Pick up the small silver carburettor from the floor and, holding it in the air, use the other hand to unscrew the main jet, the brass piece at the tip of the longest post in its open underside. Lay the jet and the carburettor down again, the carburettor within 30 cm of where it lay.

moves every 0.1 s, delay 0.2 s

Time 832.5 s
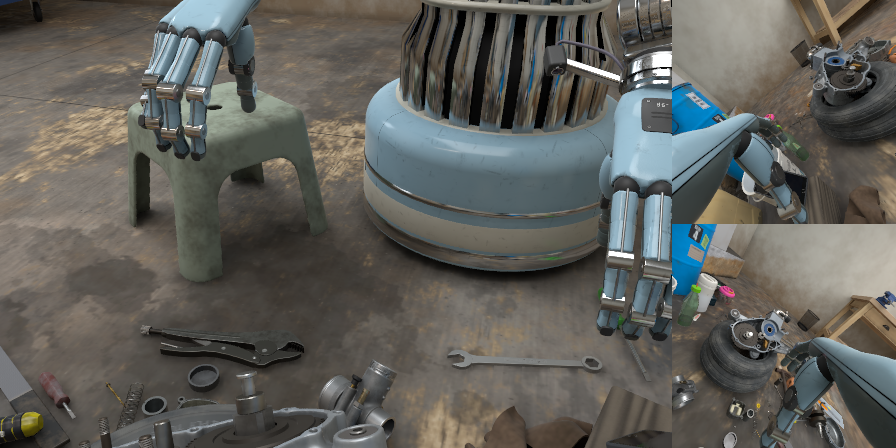C532 R471556394500600500470500405108t516523626i525655627m507655627r489656622l472656603e489505505 L562574351500600500530500595108t516477626i525345627m506345627r489344622l472344603e621515445

hold
R500504501 L500504501e494504504
R501511501e503509500 L500512502e486511511
R501517501501500500500e504516499 L501518502501500500500e482518513
R500516500e503517499 L501516500e483519511
R499510499e503513499 L500509499499500500500e485513509
R499501498499500500500 L499501498e488505507
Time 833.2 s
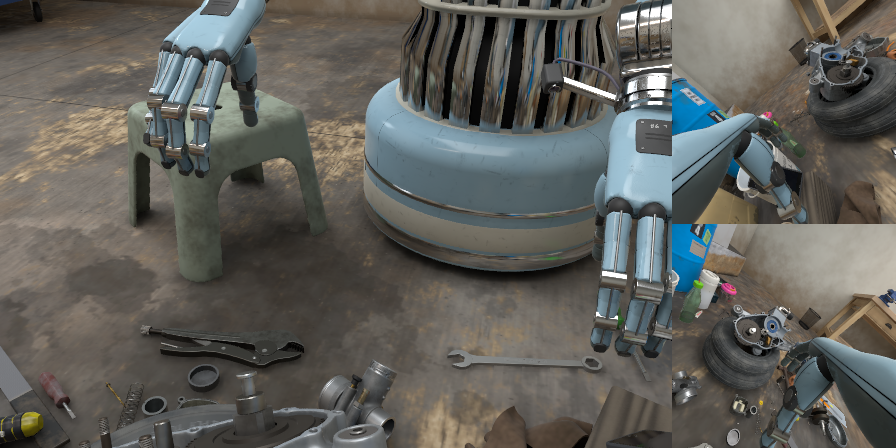C532 R472562395500600501470501405108t516523626i525655627m507655627r489656622l472656603e490508505 L562580352500600501530499595108t516477626i525345627m506345627r489344622l472344603e616519449

R500498499 L499498499
hold
hold
hold
R503502500500497502500t500507501i500490500m500491500r500491500l501495503
R506504499501492504500t500509502i500488500m500488500r500488500l501491503
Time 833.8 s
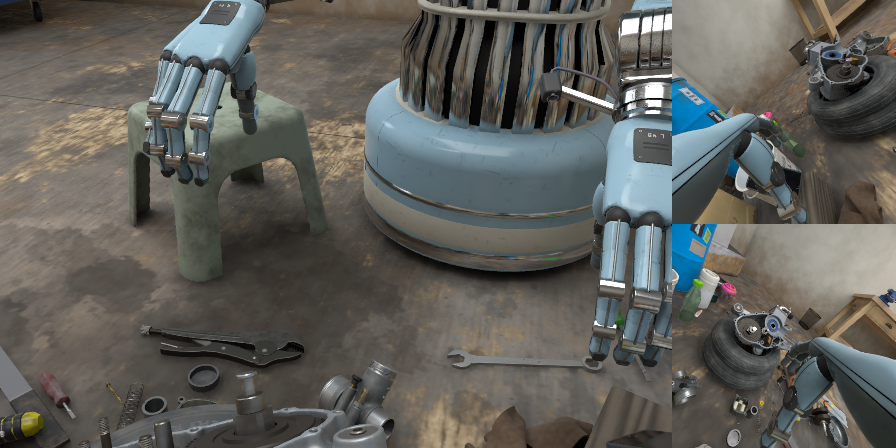C532 R471563394500600500470500405108t516523626i525655627m507655627r489656622l472656603e491511505 L562581351500600500530500595108t516477626i525345627m506345627r489344622l472344603e611522451

R511508498502486506500t500511500i500488500m500488500r500488500l500489502
R516512496503480509500t500510500i500488500m500488500r500488500l499488500
R520515496503474512500t500511500i500488500m500488500r500488500l499489499
R523516496504471513500i500488500m500488500r500488500l500489499
R524517496504470513500i500495500m500495500r500495500l500496500
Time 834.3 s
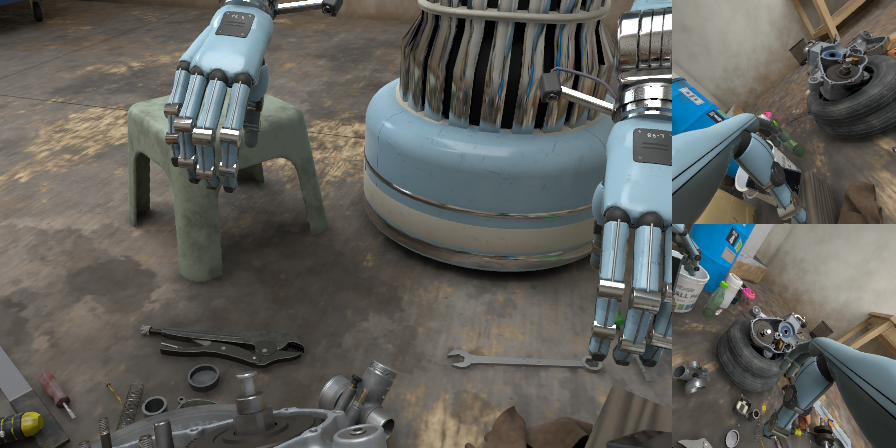C532 R476566393490599502490501401088t516535627i525639627m506640627r489640622l473642607e484509504 L562581351500600500530500595108t516477626i525345627m506345627r489344622l472344603e611522451

R524518497505469513500t500505499i500496500m500496500r500496500l500497500
R524518497505469513500t500507500
R524518497504469513500t500501500m500499500
R523518498504469513500t500506500i500494500m500496500
R523518498505470513500t500504500i500499500m500499500
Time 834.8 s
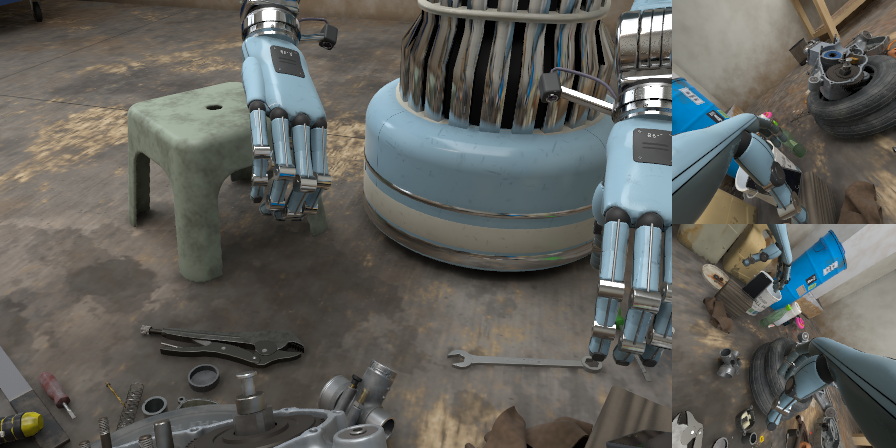C532 R487575391464593497543513411067t516545628i525628627m506628627r489629622l472631606e466502493 L562581351500600500530500595108t516477626i525345627m506345627r489344622l472344603e611522451

R523518498505470513500i500501500
R522517498505469513500t500502500i500503500
R521517498505469513500
R521518498505469513500
R522518498504469513500
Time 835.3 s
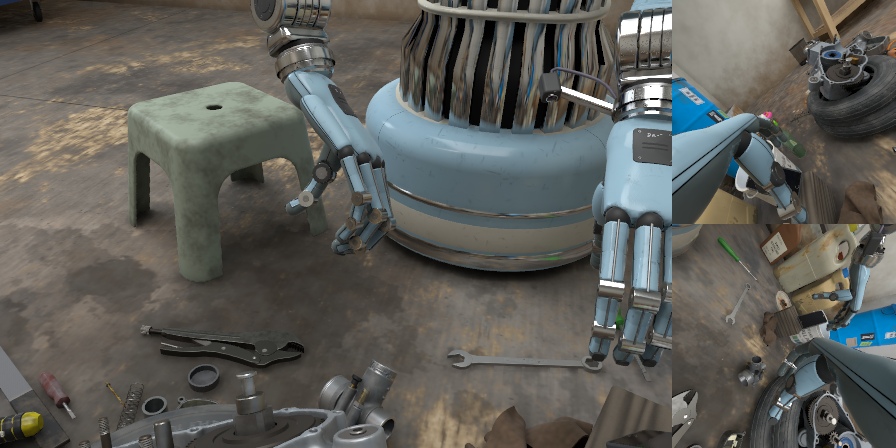C532 R499585389448583478578536449060t516550628i525626627m506627627r489628622l472631606e456498471 L562581351500600500530500595108t516477626i525345627m506345627r489344622l472344603e611522451

R522517497504470513500
R522517498505470513500
R521518498505470513500
R521518498505470513500
R520518497505471513500
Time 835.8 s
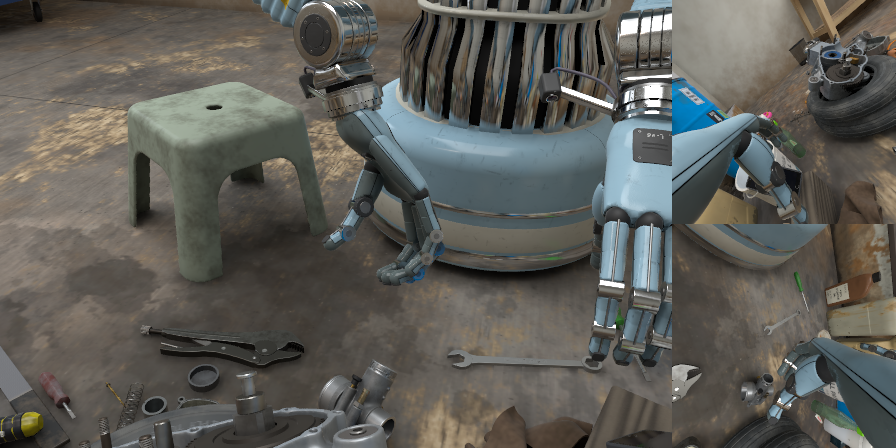C532 R510595387448571453580560501060t516551628i525627627m506627627r489628622l472631606e460498447 L562581351500600500530500595108t516477626i525345627m506345627r489344622l472344603e611522451

R516522496504475512500
R512527494503480509500
R507530493502486505500
R503530493501492503500
R501524495501497501500
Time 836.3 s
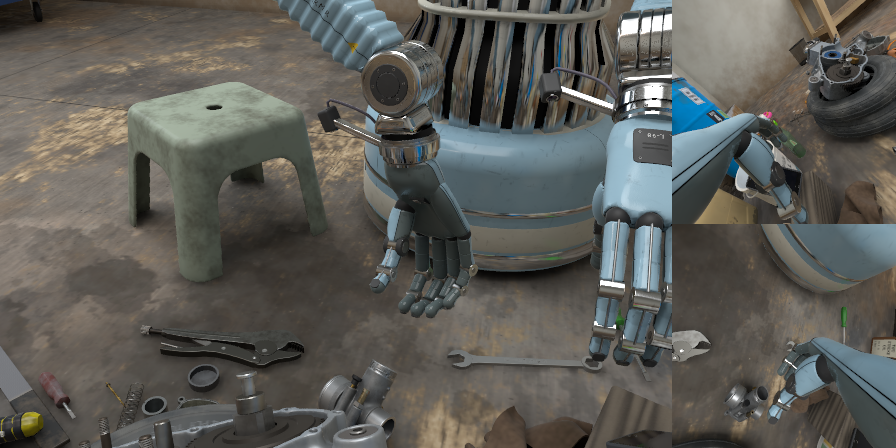C532 R520607384461564434554574540060t516551628i525627627m506627627r489628622l472631606e475501429 L562581351500600500530500595108t516477626i525345627m506345627r489344622l472344603e611522451

R500515497
R499507499
hold
hold
hold
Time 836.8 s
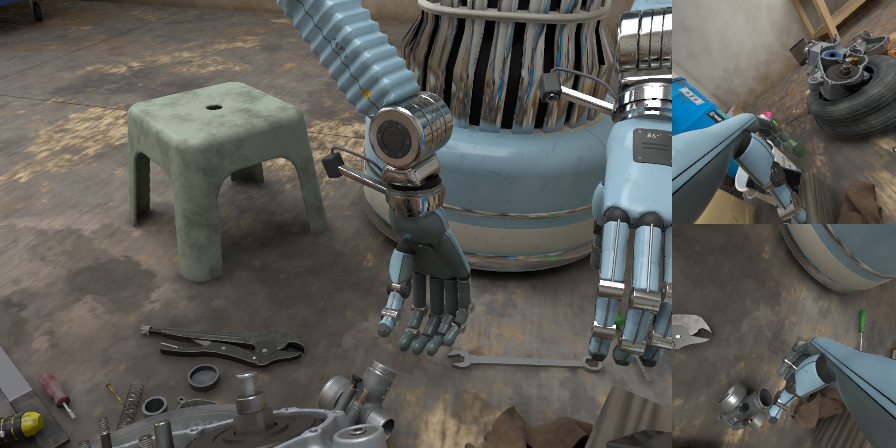C532 R521618381464564433548575545060t516551628i525627627m506627627r489628622l472631606e486505426 L562581351500600500530500595108t516477626i525345627m506345627r489344622l472344603e611522451

R498503497t500499500r500498500l500498500
R495507493500501500500t500502500i500498500m500499500r500496500l500496500
R492512489t500504500i500496500m500496500
R489515486500501500500t500503500i500497500m500498500r500496500l500496500
R489514487t500509500i500493500m500496500
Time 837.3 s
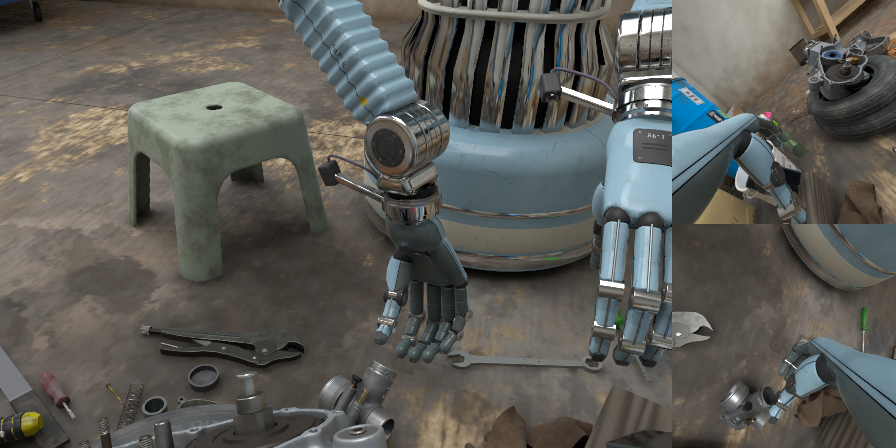C532 R519620379463564433549575545058t516551628i525626627m506626627r489625622l472628606e487505426 L562581351500600500530500595108t516477626i525345627m506345627r489344622l472344603e611522451

R491511489t500504499i500495500m500495500r500496500l500496500
R494508493t500503499i500497500
R497505496t500501500i500498500m500499500 L500500500
Rt500501500i501500500m500499500
Ri500501500
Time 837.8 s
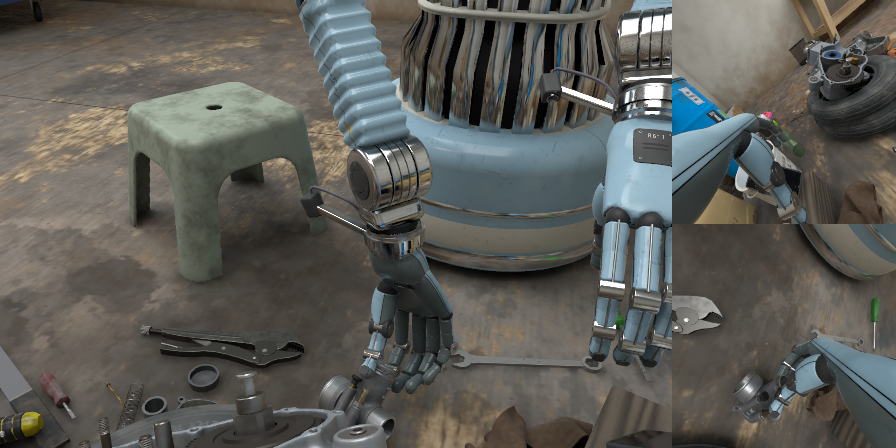C532 R515626373463565433550574545045t516558627i525619627m506620627r489620622l472623606e499508424 L562581351500600500530500595108t516477626i525345627m506345627r489344622l472344603e611522451

R499500500i500501500
hold
hold
Rt500505499i500495500m500495500r500495500l500495500
hold
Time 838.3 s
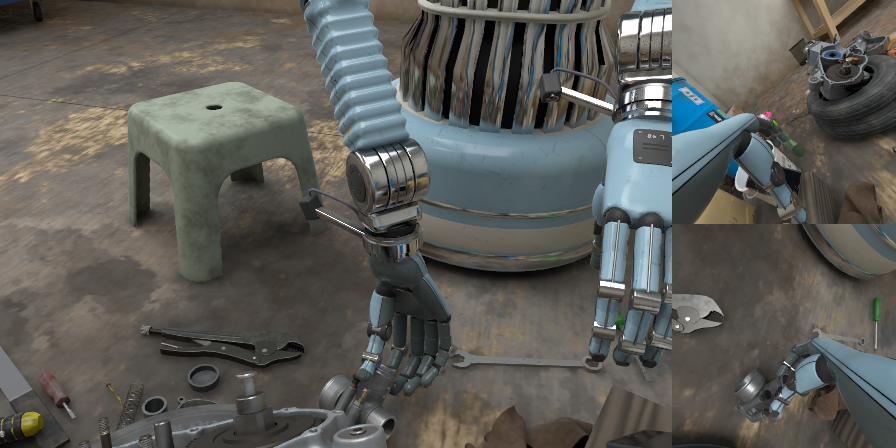C532 R514627373463565433549575545044t516559627i525619627m506619627r489620622l472623606e501508424 L562581351500600500530500595108t516477626i525345627m506345627r489344622l472344603e611522451

Rt500505499i500495500m500495500r500495500l500495500
Rt499500500i500499500m501500500r500494500l500495500
Rt500506500i499495500m500498500
Rt500513499i499490499m500495499
Rt501519497i499487498m499493499
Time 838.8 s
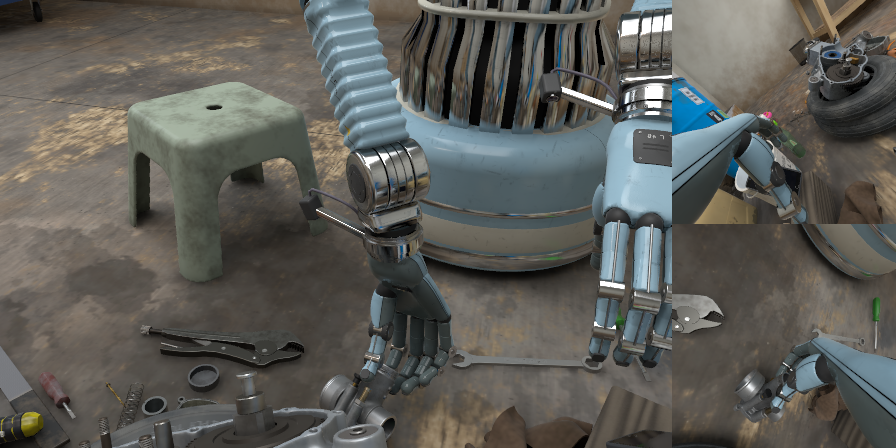C532 R514627373463565433549575545036t516563627i525616627m507616627r489612622l472615606e501508424 L562581351500600500530500595108t516477626i525345627m506345627r489344622l472344603e611522451

Ri499487498
Rt501515496i498483497m500489498r500497500l500496500
Ri498482497
Rr500497500
Rm500489497
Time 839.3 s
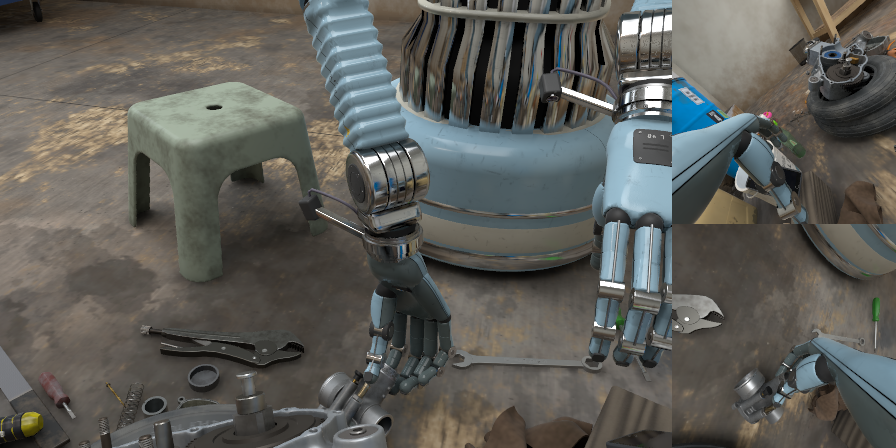C532 R514627373463565433550574545027t516572626i525616628m506615628r489609622l472611606e501508424 L562581351500600500530500595108t516477626i525345627m506345627r489344622l472344603e611522451

hold
hold
Li499500500m500508501r500502501
Li496500500m499535500r499521504l501509507
Li493500500m499570479r500567491l504547516
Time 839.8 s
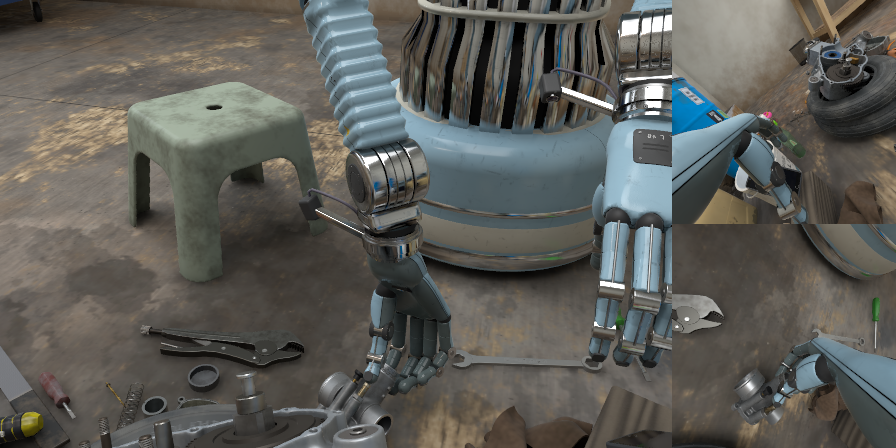C532 R514627373463565433550574545026t516572626i526615628m506615628r489607622l472610606e501508424 L562581351500600500530500595108t516477626i525345627m506345627r489344622l472344603e611522451

Li493500500m500569461r501580466l508583496
Lm502544459r501560449l506577459
Lr502525465l503542448
Lm501505491l501510465
Lt500501500m500501496r501501497l501501491
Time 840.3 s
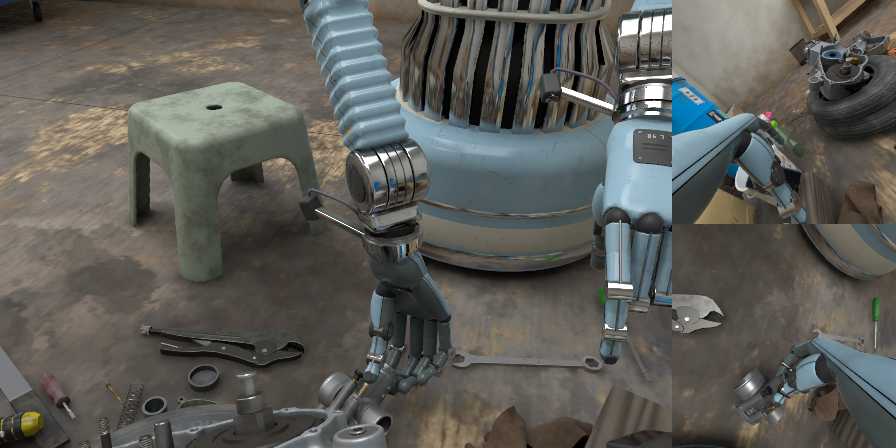C532 R514627373463565433550574545026t516572626i526615628m506615628r489607622l472610606e501508424 L562581351500600500530500595075t516478627i517345627m507429587r489433582l479436586e611522451

Lt500501499m500500498r500501497l501500497
R500498500 L500499501t500492501i500510500r500501495l501500497
R501495501 L500498502500501502500t500478501i500512500e508500499
R501490502500500500500 L501497504501501504500t500490500i500512500e518499496
R502483505 L502494506502502507500t500490500i500512500e527497494
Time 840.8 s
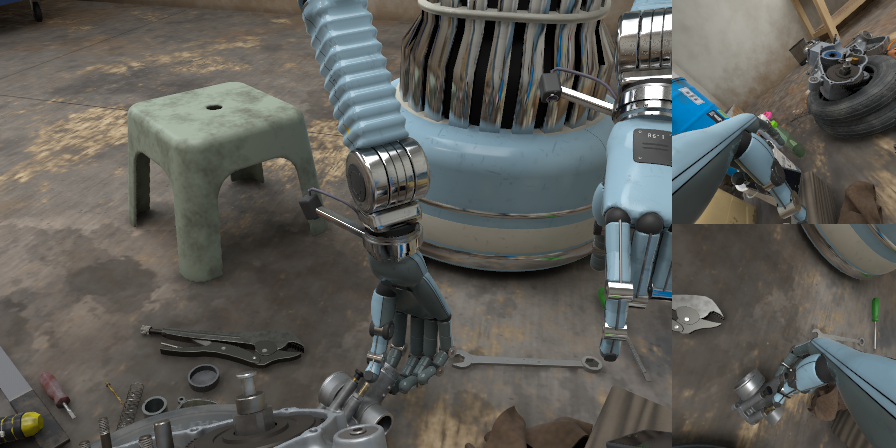C532 R514626373463565433550574545026t516572626i526615628m506615628r489607622l472610606e500508424 L562581352500600500531500595065t516473627i516351628m507431582r490437573l479439564e611522451

R502476508499498500500 L501492509502503510500t500495500i500512500e532495495
R502473511498495499500 L501490512503504512500i500512500e535492496
R501472512496491499500 L502489515504504514500i499512500
R501473514493486498500 L502487515504505516500t500496499i499512500
R501476515492482497500 L502488516504505517500t500491500i500512500e543484490
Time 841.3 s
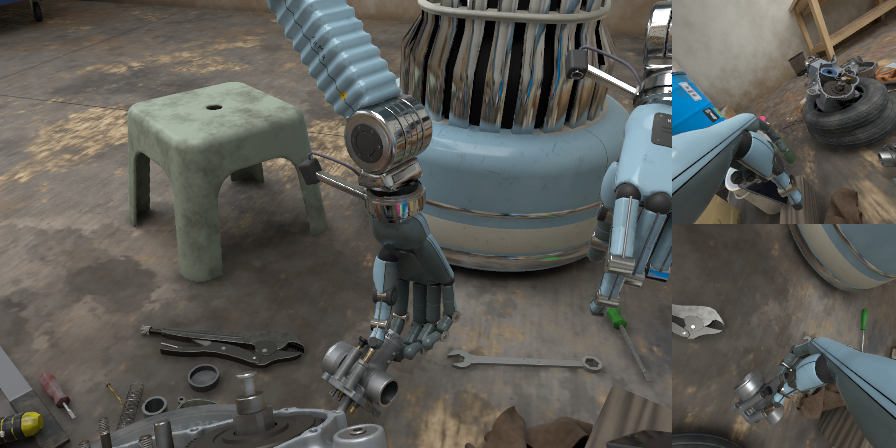C532 R516615377467564430548575546026t516572626i526615628m506614628r489607622l472610606e484503425 L561577357483598505535502594041t516459628i516371627m507431582r491437572l480440563e625520449

R500477516491480497500 L501487516504505517500t500489500i501505500
R500476514491479496500 L502488516505505517500t500489500i501505500
R500476514491479496500 L502488516505505517500t500489499i500504500
R500477513490479497500 L502489516504505517500t500488499
R500477514490479497500 L501489516504505517500t499500500i500501500
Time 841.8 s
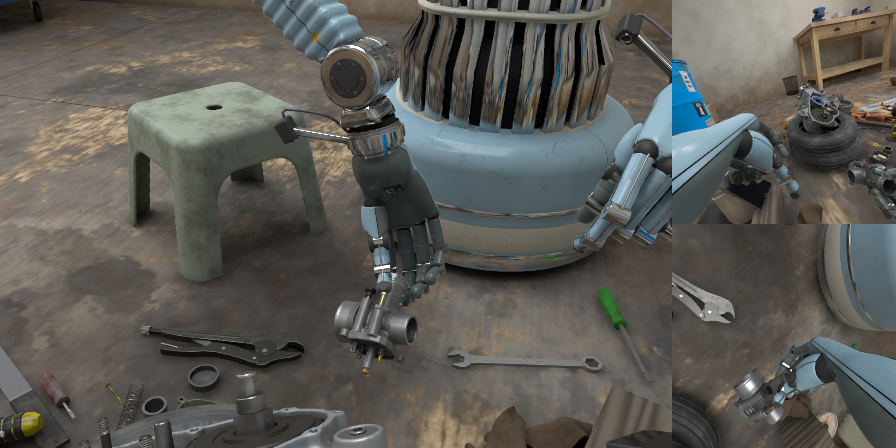C532 R517602385499553415536579549026t516572626i526615628m506614628r489607622l472610606e466494431 L561570366455588515542507590023t517447628i517384627m507430582r491437572l480440563e646512445

R500477514491479497500 L501488515505505517500t499499500i500503500m500502497r500500497l500500498
R499477513491479496500 L502488515505505517500t499495499i500501500m500501500r500500499l501500500
R499477512490479496500 L502490515504505517500t499495499i500499500l501500501
R500477512490479496500 L502490515504505517500t499495499i500499500
R500477512490479496500 L501489515505505516500t499500500i500501500m500501499l501500500
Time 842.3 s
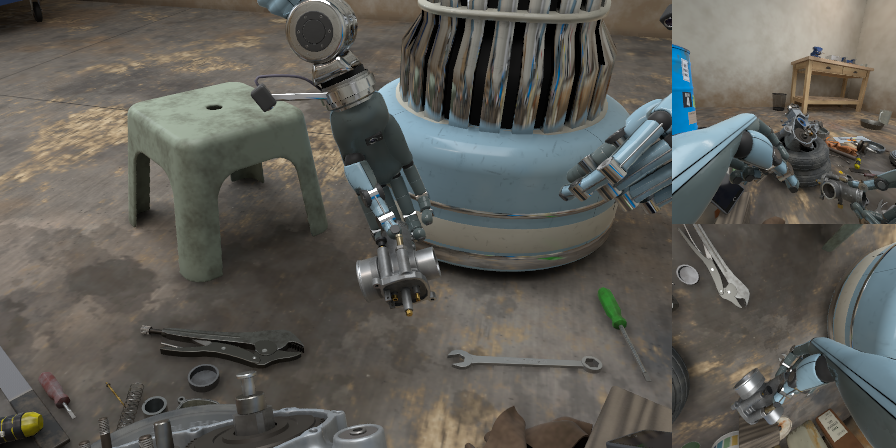C532 R519589392536537415522586547026t516572626i526615628m506614628r489607622l472610606e454484435 L560563375432569525547514587014t517439627i516388627m507430582r491437571l480440562e661498429

R500477512490479497500 L500489516505506516500t499498500i499500500m500501500
R500477512491479497500 L499489516504506517500i500499500
R501477511491479496500 L499489516504505517500i500499500
R501477510490479496500 L498490516504505516500l500500501
R501477510490479496500 L497492516504505514500
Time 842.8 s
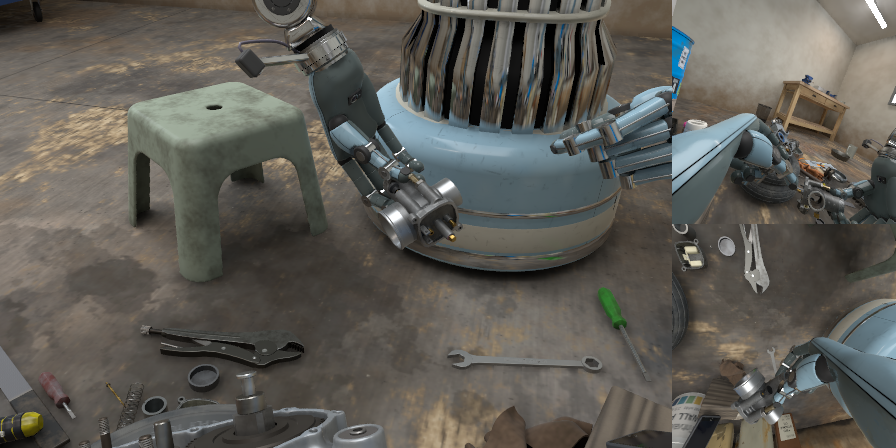C532 R520575400570520431511592538026t517572626i526616628m506614628r489607622l472610606e447471435 L560556384417543537549523584012t517437627i516387627m507430582r491437572l480440562e662493416

R501476510490479496500 L495493515504504512500
R502476510491478496500 L492495514503503510500l501500500
R502478509491479496500 L489497512501502507500
R502480508492482496500 L489499509501501504500
R502483507493485497500 L490501507501501502500
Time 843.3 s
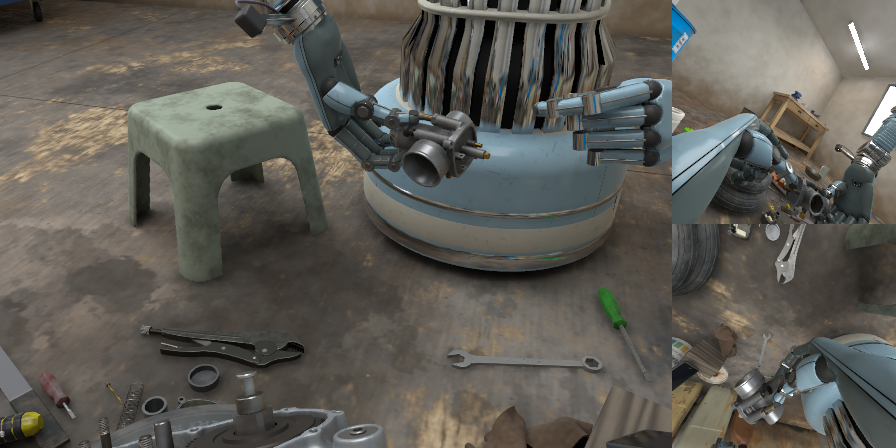C532 R522562407593505462505597525026t517572626i526615628m506614628r489607622l472610606e445458431 L557552392413520545549529582012t517437627i516387627m507430582r491437572l479440563e657498416

R502488505495490498500 L493501505
R501493503497494498500 L495500503
hold
hold
Rt502512497m500489496
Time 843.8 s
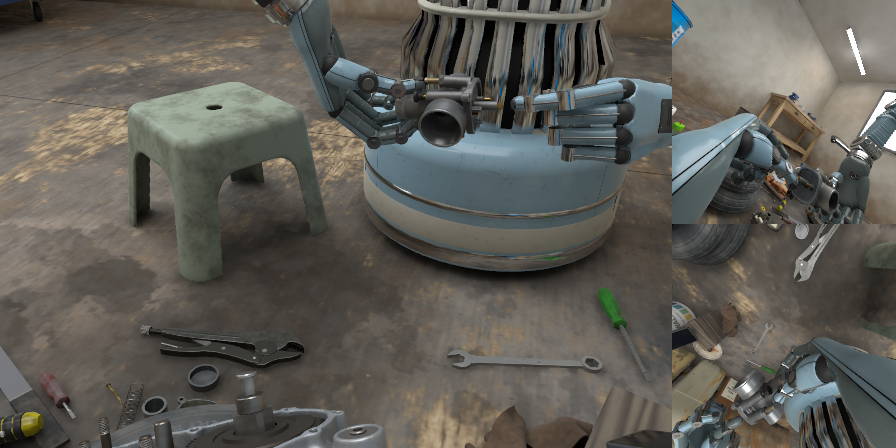C532 R523556411598499482504598517026t517572626i526615628m506614628r489607622l472610606e445452428 L553552395413517546549530582012t517437627i516387627m507430582r491437572l480440563e654501417

hold
L499501501500499500500t499494500i500505500
L497503505501496502500t499491499
L494504507503495502500i500505500
L493504508503497501500t499495500i500501500
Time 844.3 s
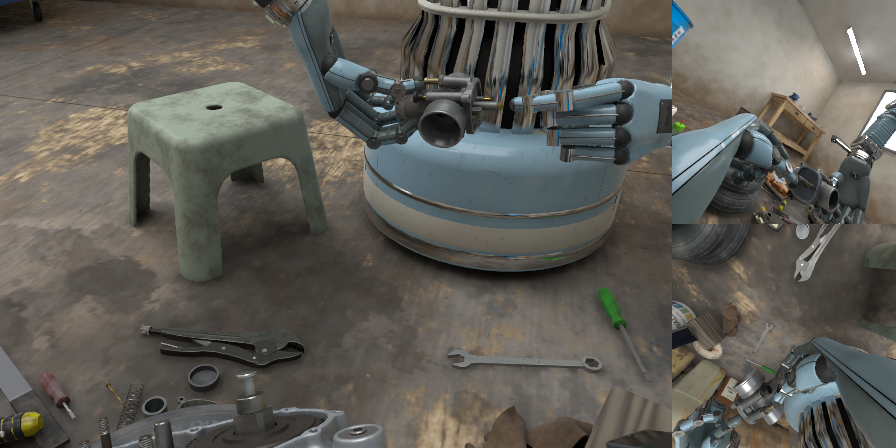C532 R523556411598499482504598517026t518572626i526616628m506614628r489607622l472610606e445452428 L552552395412517545548530583008t517434627i516389627m507430582r491437572l480440563e654501417

L493503507502499500500t499498501i500502500m500501498r500500498l500500498
L492502505501499499500t499499500i500504500m500501500r500499500l501500500
L493501503t499500501i501502500m501500499r500499499l501500500
L497500502500500500500t498502501i500502500m501500500r500500501l501500501
Lt498498499i500505500
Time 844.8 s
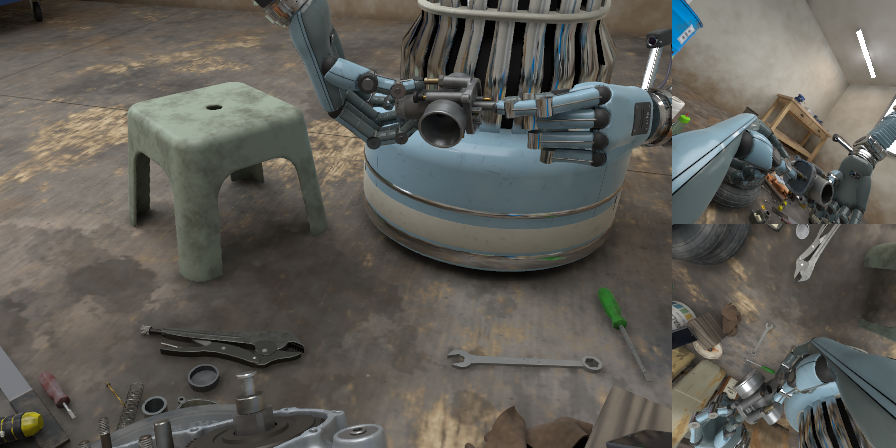C532 R523556411598499482504598517026t518572626i526616628m506614628r489607622l472610606e445452428 L548554399410514541543527586000t518428627i516393628m506431582r491437571l480440562e651505422

Lt499494498m500499499r499500500
Lt499492498i501505500
Lt498502500i500505500
Lt498503500i500505500
Lt499494498i500505500
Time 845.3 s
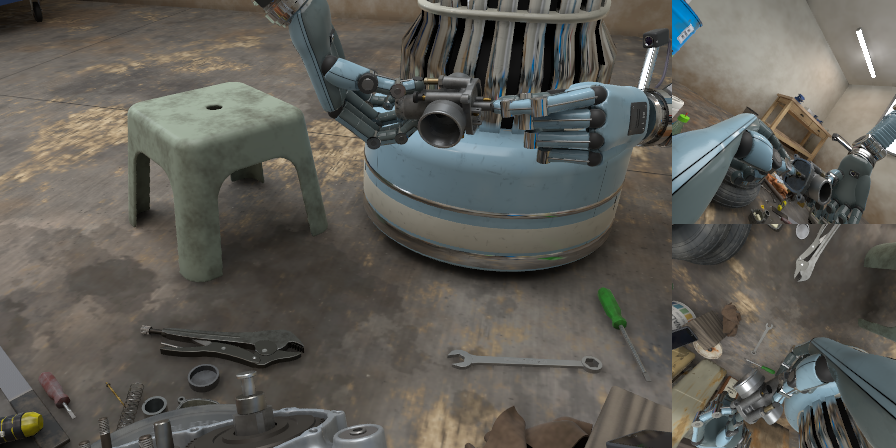C532 R523556411598499482504598517026t518572626i526616628m506614628r489607622l472610606e445452428 L548554399410514541544527586000t518421627i517397628m507431582r490437572l480440563e651505422

Lt499499499i501505500m499499500
Rt500513497i497482496m501489496 Lt499496499i501506500m499499500
Lt498500500i500501499
Lt499497499i500503499m500499499r500500498l501500499
Lt499495498i500505498m501501496r500500496l501500497
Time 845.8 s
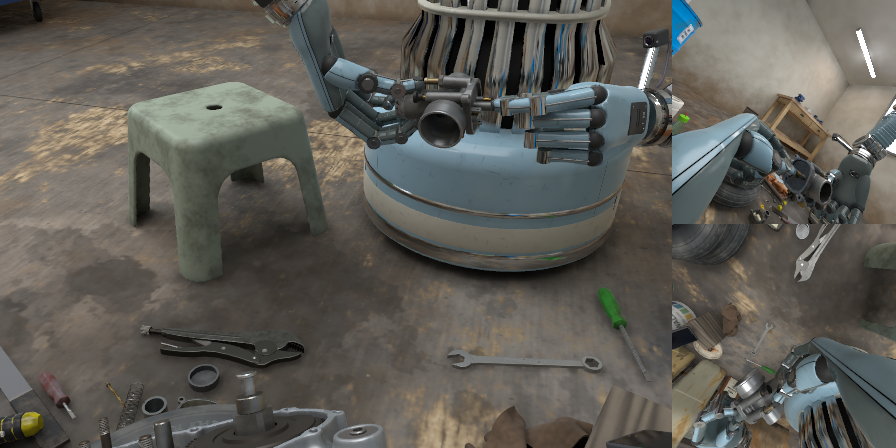C532 R523556411598499482505598517027t517572626i525616628m506614628r489607622l472610606e445452428 L548554399410514541544527586000t518421626i518400628m506432582r490437572l479440563e651505422

Lt499494498i501507498l501500496
L500500499506499497500m501501496r500500496l501500496
L500500499521496490500t498497499i500504499m501501496r500500496l501500497
L501501500533494485500r500500496l501500497
L501501501535494484500m501501496r500500496l500500497
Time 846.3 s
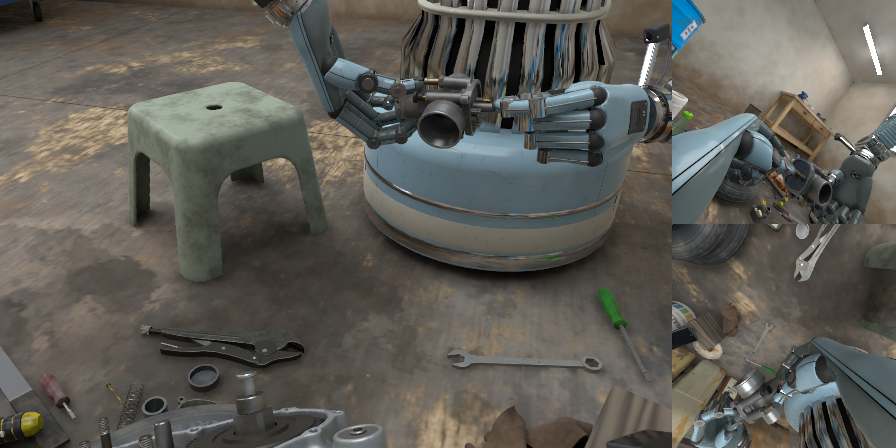C532 R523556411598499482505598517027t517572627i525616628m506614628r489607622l472610606e445452429 L548554398410514541543518588000t518420626i518402627m506431580r491438567l479439558e652505423

L499501501533495484500t498496498r499500496l500500497e516494540
L497498503527497488500t498495498i500505499r499500496l500500497e498510571
R501498500499500499500 L499496505520498492500l500499497
L504500502517497491500i501505499r500499498e472516565
L504503500517497491500r500498498l500499498e477511533
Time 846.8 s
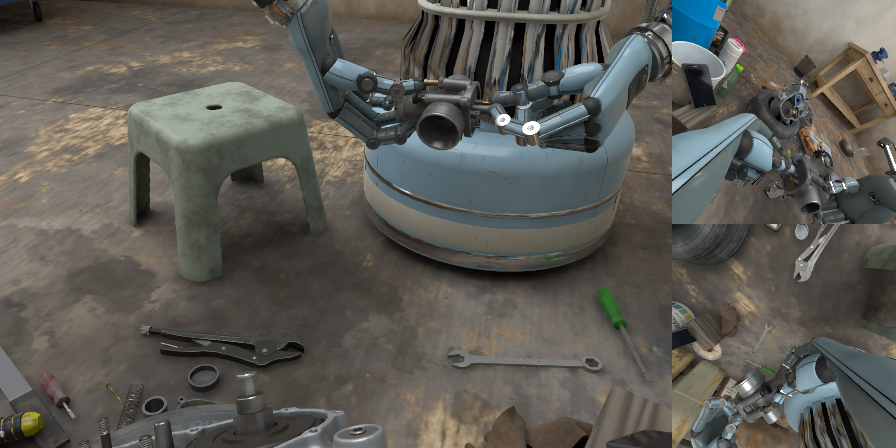C532 R523556411598499482504598518027t517572627i525616627m506614628r489607622l472610606e445452428 L547554399410513542534459585000t519418625i518402627m507431580r490438562l479439554e661501442

L501502500523496489500i501505499e477513514
L500501501531495485500t498496499
L501501500526496486500r499498499
L500501500513498493500
Rt499513496 Lt498495498i500504499m500501496
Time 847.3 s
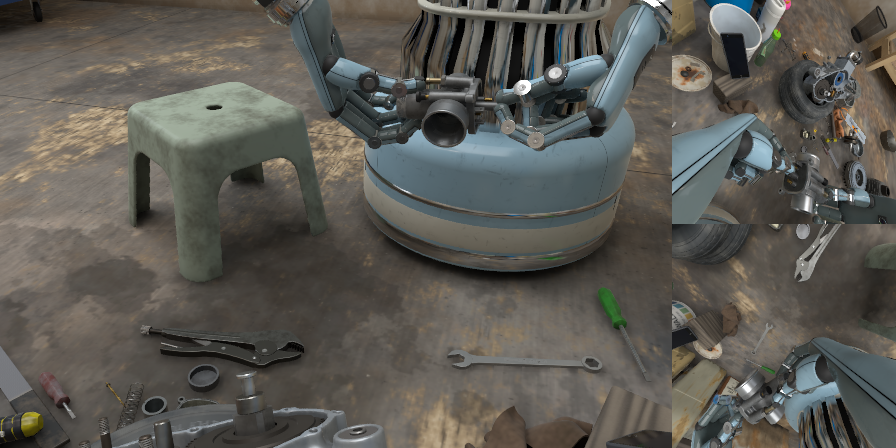C532 R523556411598499482504598517027t517572627i525616627m506614627r489607622l472610606e445452428 L548554399410513541516422561000t519418626i518405626m507431580r491437559l478437551e647509460

Lr500499499
hold
L502500500m501501496
L505499498
L508499497
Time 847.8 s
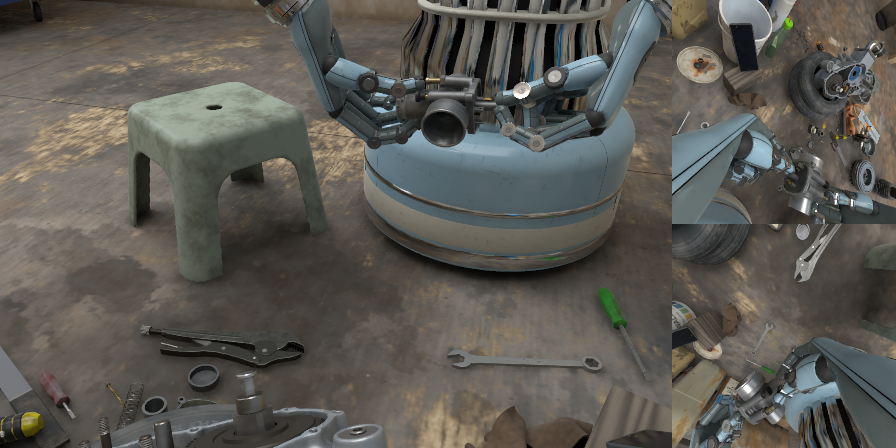C532 R523556411598499482504598517028t516571626i525616627m506615627r489607622l472610606e445452428 L548554399410514541510415552000t519418626i518405626m507430579r490435557l478438551e644511457

L510499496m500501497
L507498497t497499499i500501500r500500501l501500501
Lt497506501i499494501m500501499r500501506l502501505
Lt497513501i498487501m501500501r500502511l502501509
Lt498510501i498486501m501499501r500501507l501501509
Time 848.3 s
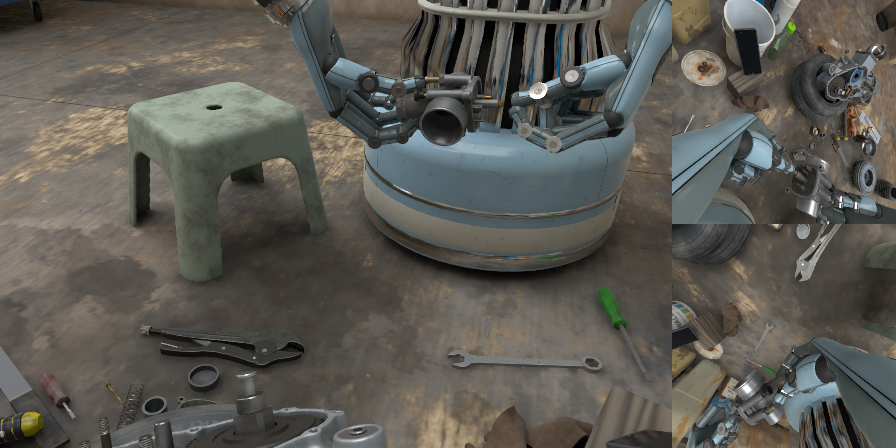C532 R523556411598499482505598517027t516571626i525616627m507615627r489607622l472610606e445452429 L552554398410514541510415552000t519417625i518405626m506431580r490435558l478438552e647509456

Lt498511501
Lt499506501m500500501r500500503l501500503
Lt499504501
Lt499503500l501500501
Lt499503501r500500502
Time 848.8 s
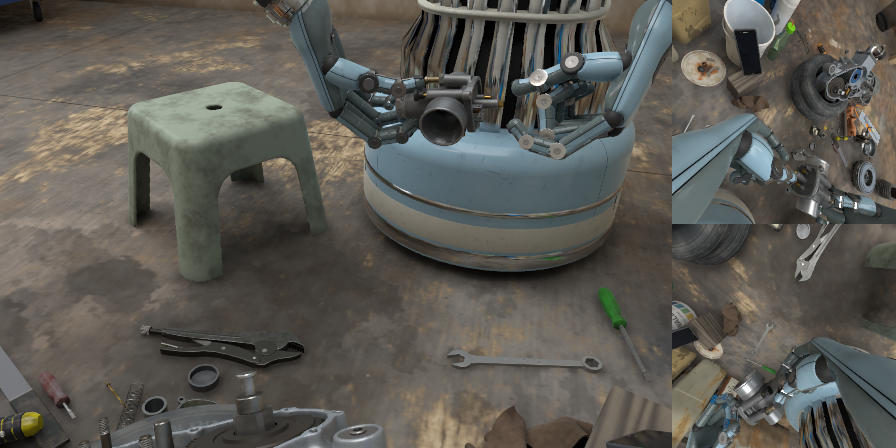C532 R523556411598498482505598517027t516571626i525616627m507615627r489607622l472610606e445452429 L552554398410514541510415552004t517431627i516390628m507431581r491437569l479439562e647509456

Lt500497499r500500502
Lt500495498
Lt500496498
hold
Rt502513497
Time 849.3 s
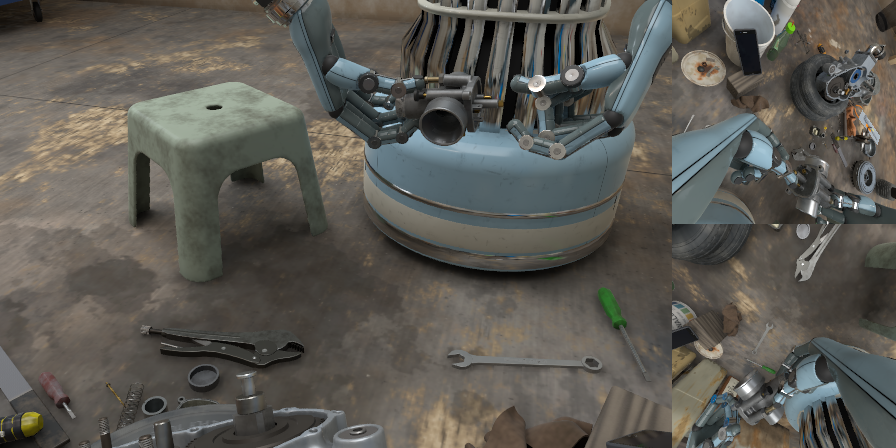C532 R523556411598498482505598517027t516571626i525616627m507615627r489607622l472610606e445452429 L552554398410514541510415552008t517434628i516390628m507429582r491437571l479439563e647509456

hold
hold
L499500500487502506500t499496502i500505500
L498500501474503512500t499494500i500501500
L499499502469504515500t499497499i501503499m500501498r500500499l501500499
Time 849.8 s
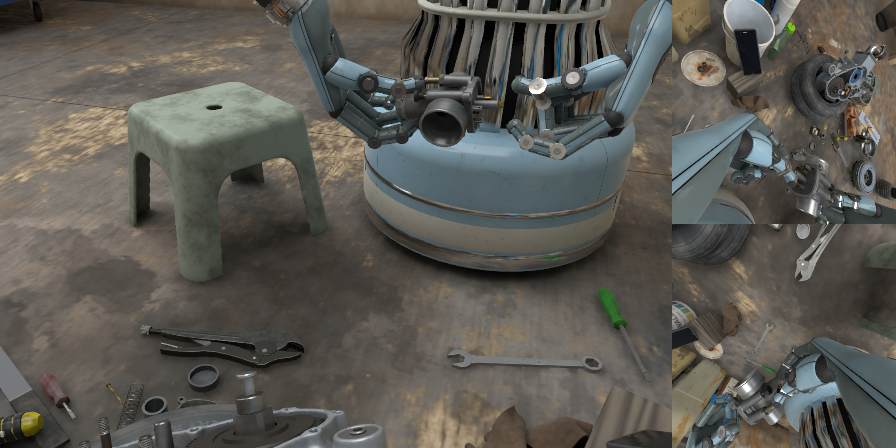C532 R523556411598498482505598517027t517571626i525616627m507614627r489607622l472610606e445452429 L552553397410514541512417554007t517433627i516390628m507430582r491437571l480439563e647509456

R500499500 L497498502470504515500t498499499i500503499m500500499r500500501l501500500e531481477
L498499501477502511500t499500500i500503500e535479447
L499501501486501506500t499499499
L502503500490501503500m500499500e517476414
L506503498490500503500e505482436
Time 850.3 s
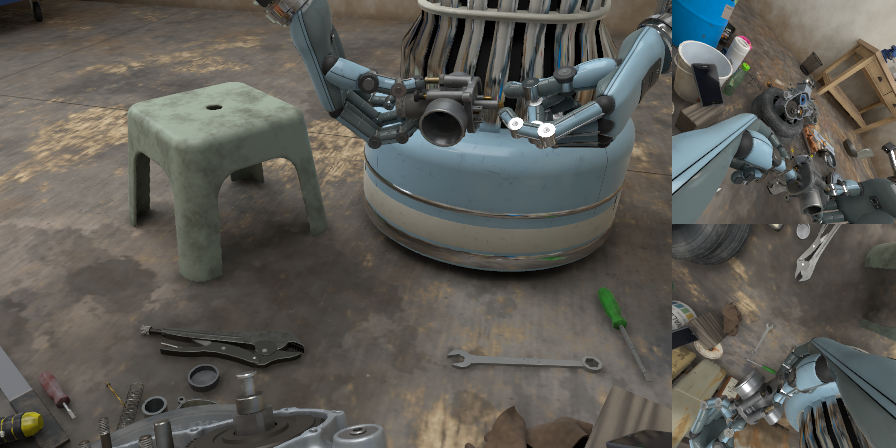C532 R523556411598498482505598517027t517571626i525616627m507614627r489607622l472610606e445452429 L550553398410513541532457584000t518428627i516393627m507432582r491437572l480439563e660501450

L505501498490501504500e498493468
L500499500490502505500t500498500
L499500500484503508500
L498499501475504511500m499500500
L498499502470505513500
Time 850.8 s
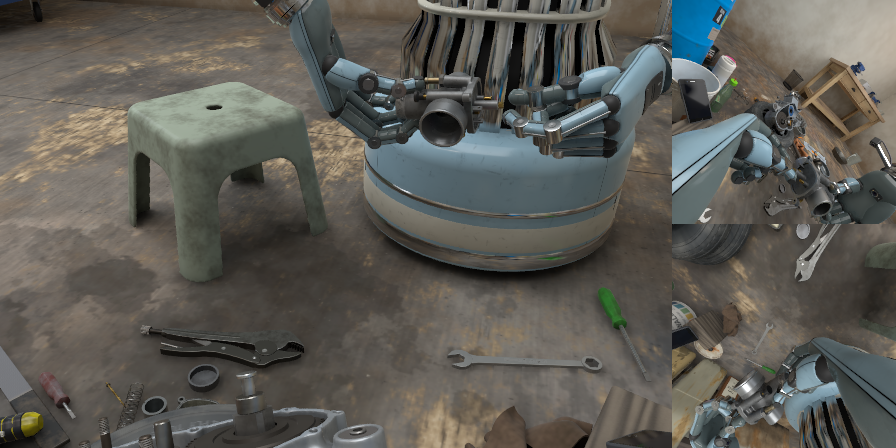C532 R523556411598498482505598517027t517571626i525616627m507614627r489607622l472610606e445452429 L551554398409514540536477591001t518429627i517393627m507430582r491437572l480439563e663494423

L497499502470505514500
L495500503480504510500
L493500503
L495500502
Li499503500
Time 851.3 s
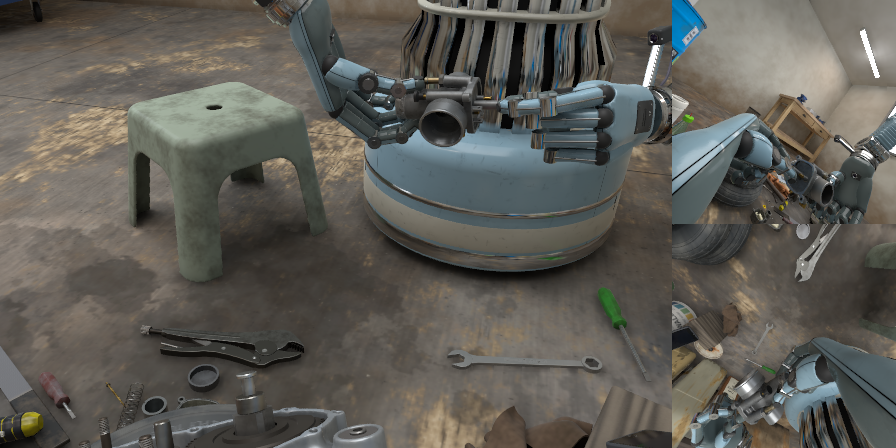C532 R523556411598499482505598517027t517571626i525616627m507614627r489607622l472610606e445452429 L549554399410514540543526587000t518429627i517393627m506430582r491437572l480439563e652504419

Lt499498499i500504500
Li500505500
hold
Li500505500
Rt500512497m500488496 Li500505500
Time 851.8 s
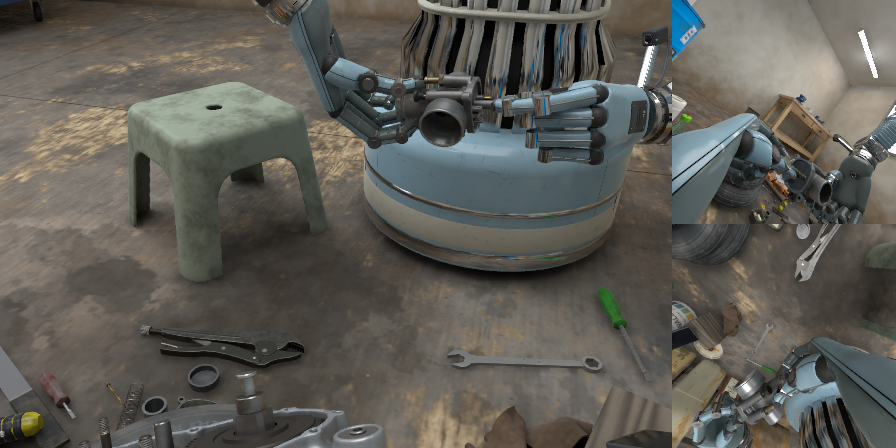C532 R523556411598498482505598517027t517571626i525616627m507614627r489607622l472610606e445452429 L548554399409514540542526587000t517428626i517395628m506430581r491437572l480439563e651504419

Lt499500502i500505500
Lt499504501i500505500
Li501506500
hold
Li500506499
Li500506499
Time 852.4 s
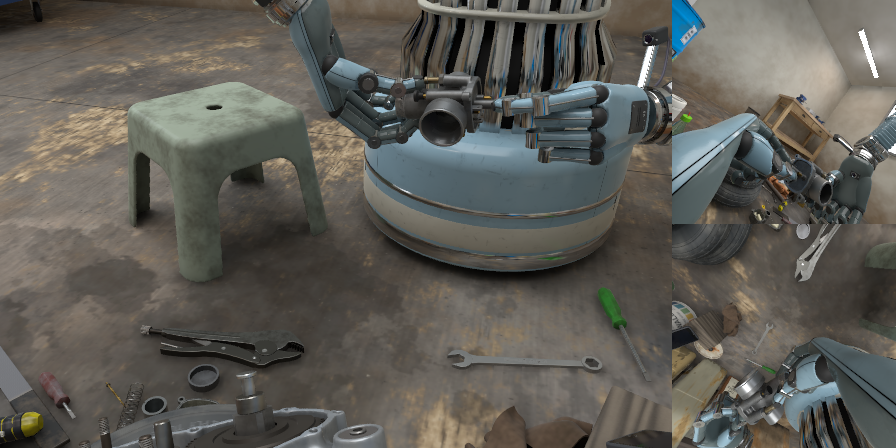C532 R523556411598498482505598517027t517571626i525616627m506614627r489607622l472610606e445452429 L548554399409514540542526587000t517429628i517397628m506432581r491437572l480439563e651504419

Li501506500
Lm499499501
Lt499498500i500501499r499500500
Lt500496499i501502499m499500498r499500498l500500498
Lt500494498i501504498m499500496r500501496l501500496
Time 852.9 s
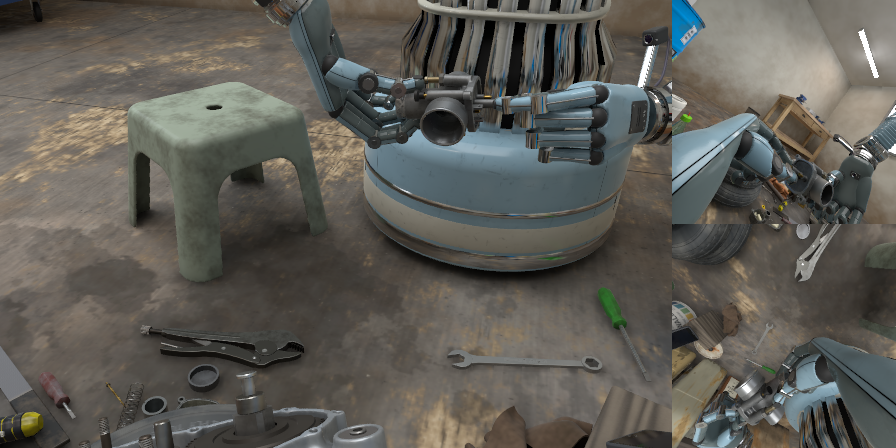C532 R523556411598498482505598517027t517571626i525616627m506614627r489607622l472610606e445452429 L548554399409514540542526587000t517430628i519404628m506431581r491437572l480439563e651504419

Lt500495498i501505498
Lt500494497i501507498m499500496r500500496l501500496
Lm500500496r500500496l501500497
Li500506499m501500496r500500496l500500497
Li499504499m501500496r499500496l500500497
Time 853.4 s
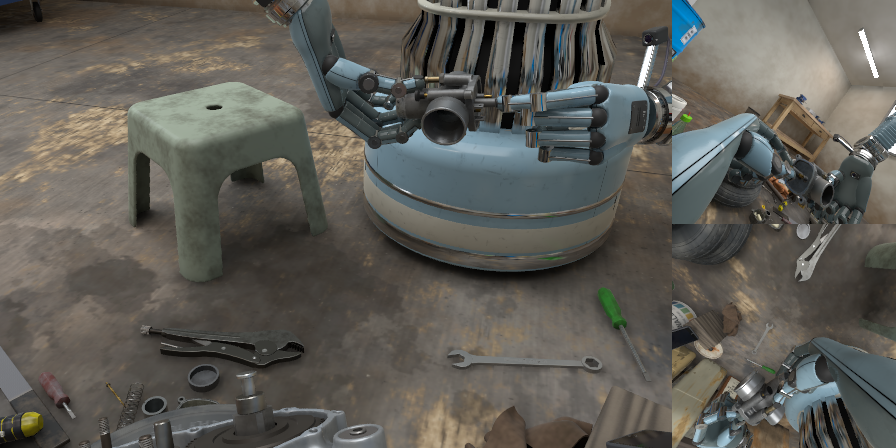C532 R523556411598498482505598517027t517571626i525615627m506614627r489607622l472610606e445452429 L548554399409514540542526587000t516425626i520406626m504431577r491438568l480439559e651504419

Lt501499500i499502500m501500496r499500496l500500497
Lm501500496r499499497l500499497
L499500501505499498500m501501498r500498499l501499499
L499500501511498495500m501502500
L499499501515498493500i499503499l501500501
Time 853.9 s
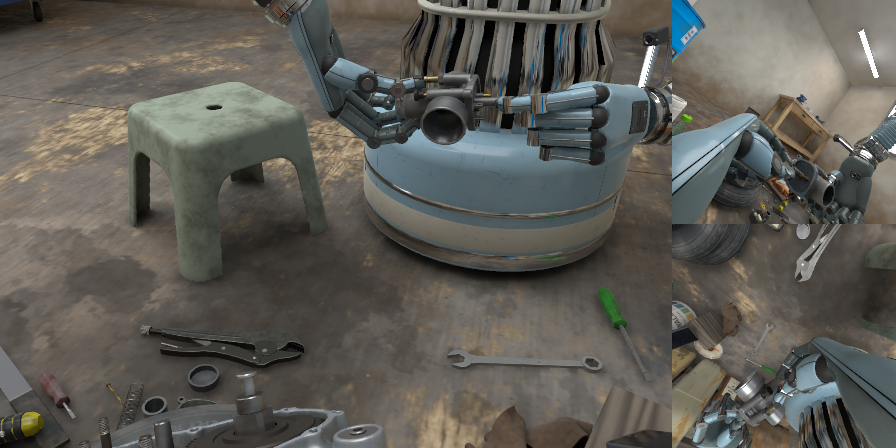C532 R523556411598498482505598517027t516571626i525615627m506615627r489607622l472610606e445452429 L548554399409514540542526587000t516425626i519407627m506430571r490438562l479439554e651504419

L500499501517498492500t500497499m501501500l501500500
L500499500519497491500i500504499m501500498r499499498l500500499e515488504
L500500501521496490500t500496499i501505499m500500497l500500498
L500499501518497492500m500500497r499499497l500500498
L500499501513498495500t500496499m500500497
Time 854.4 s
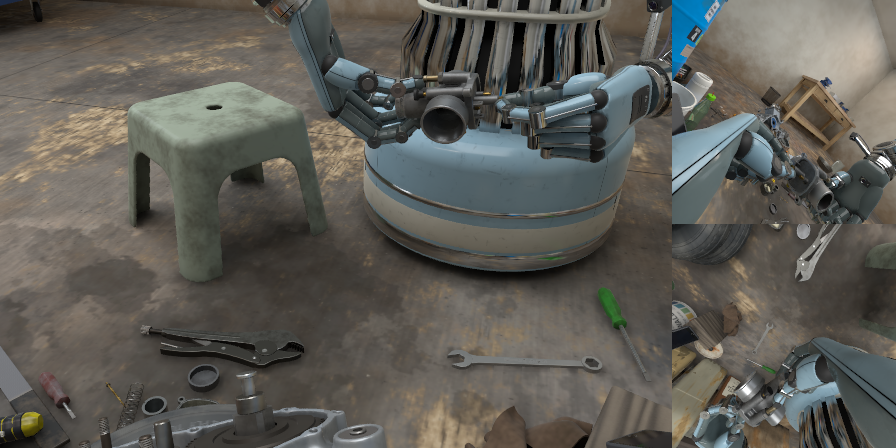C532 R523556411598498482505598517027t516571626i525615628m506614627r489607622l472610606e445452429 L548554399410514540540494592000t517425626i518407627m507431570r491437561l479438554e658499421

L500500500509498496500t500495498i501505498r500499498l500500499
L500499501508498496500
L500500500509498496500t499496499m500501498l501500499e503501519
L500499500509499496500
L499498500508499497500e502500509
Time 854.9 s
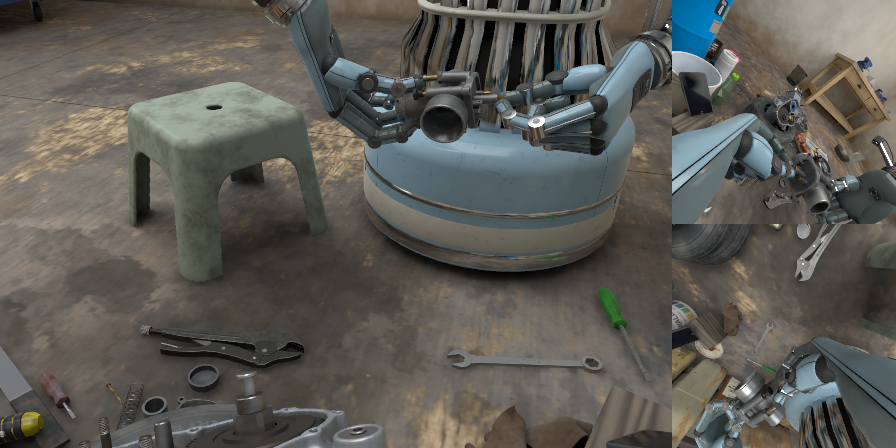C532 R523555411598498482505598517027t516571626i525615628m506614627r489607622l472610606e445452429 L548554399409514540534467588000t517423626i519409626m507430568r490436558l478438552e663497428

L498497501511498496500e503490471
L498499501518497492500t500495498
L501501501523497489500
L502502500524497488500
L501501500522497489500
